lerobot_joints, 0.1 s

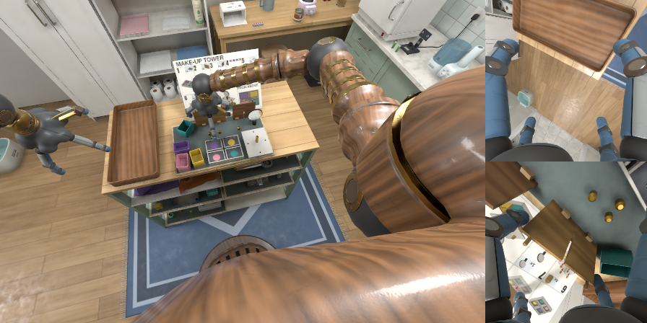R joints 34 77 -111 90 52 -64 -9, 779 -151 966, 40 -7 -91, 17 99 0, 164, tips 0 -92 179, 146 0 158, 0 91 179, -142 0 161. L joints 69 70 -86 119 56 -89 101, 664 353 1161, 40 3 -91, -52 -81 -26, 195, tips 0 110 179, 110 0 179, 0 -110 179, -110 0 179. Torso joints 500. Camera 63 -25 1730, 44 -19 -88, -40 -91 -1
{"right_j1.pos": 33.5, "right_j2.pos": 77.3, "right_j3.pos": -111.1, "right_j4.pos": 89.7, "right_j5.pos": 51.8, "right_j6.pos": -63.6, "right_j7.pos": -9.2, "right_grip.pos": 84, "right_thumb_x.pos": 0.0, "right_thumb_y.pos": -92.0, "right_thumb_z.pos": 178.9, "right_index_x.pos": 145.7, "right_index_y.pos": 0.0, "right_index_z.pos": 157.6, "right_middle_x.pos": 0.0, "right_middle_y.pos": 91.3, "right_middle_z.pos": 178.9, "right_ring_x.pos": -142.0, "right_ring_y.pos": 0.0, "right_ring_z.pos": 161.1, "left_j1.pos": 68.6, "left_j2.pos": 69.5, "left_j3.pos": -85.8, "left_j4.pos": 119.4, "left_j5.pos": 55.6, "left_j6.pos": -88.9, "left_j7.pos": 101.1, "left_grip.pos": 100, "left_thumb_x.pos": 0.0, "left_thumb_y.pos": 109.7, "left_thumb_z.pos": 178.8, "left_index_x.pos": 109.8, "left_index_y.pos": 0.0, "left_index_z.pos": 178.8, "left_middle_x.pos": 0.0, "left_middle_y.pos": -109.7, "left_middle_z.pos": 178.8, "left_ring_x.pos": -109.8, "left_ring_y.pos": 0.0, "left_ring_z.pos": 178.8, "t1.pos": 499.9}

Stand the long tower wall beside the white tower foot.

{"right_j1.pos": 33.6, "right_j2.pos": 77.3, "right_j3.pos": -111.1, "right_j4.pos": 89.7, "right_j5.pos": 51.8, "right_j6.pos": -63.6, "right_j7.pos": -9.2, "right_grip.pos": 79, "right_thumb_x.pos": 0.0, "right_thumb_y.pos": -88.3, "right_thumb_z.pos": 178.9, "right_index_x.pos": 146.4, "right_index_y.pos": 0.0, "right_index_z.pos": 157.9, "right_middle_x.pos": 0.0, "right_middle_y.pos": 84.8, "right_middle_z.pos": 178.9, "right_ring_x.pos": -146.3, "right_ring_y.pos": 0.0, "right_ring_z.pos": 157.0, "left_j1.pos": 68.6, "left_j2.pos": 69.6, "left_j3.pos": -85.8, "left_j4.pos": 119.4, "left_j5.pos": 55.6, "left_j6.pos": -88.9, "left_j7.pos": 101.1, "left_grip.pos": 100, "left_thumb_x.pos": 0.0, "left_thumb_y.pos": 109.7, "left_thumb_z.pos": 178.8, "left_index_x.pos": 109.8, "left_index_y.pos": 0.0, "left_index_z.pos": 178.8, "left_middle_x.pos": 0.0, "left_middle_y.pos": -109.7, "left_middle_z.pos": 178.8, "left_ring_x.pos": -109.8, "left_ring_y.pos": 0.0, "left_ring_z.pos": 178.8, "t1.pos": 499.9}
